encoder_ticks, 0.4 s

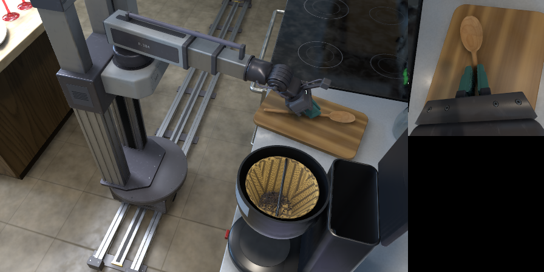R joints 11 80 80 19 -48 153, 728 -90 39, 70 11 -70, 15 -99 0, 10. Torso joints 612. Camera 605 -955 855, -18 62 -76, 96 28 -1
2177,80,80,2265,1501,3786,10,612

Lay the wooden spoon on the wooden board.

2177,80,80,2264,1501,3786,34,612
